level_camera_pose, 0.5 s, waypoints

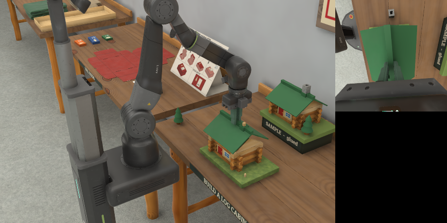R 234 842 1363, 0 100 1, 86 0 50, 13. Base. Camera 1036, -2 50 87, 100 4 0
R559710591500600501586500550013 B500500500

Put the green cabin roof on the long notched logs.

R559710591500600500586500550000
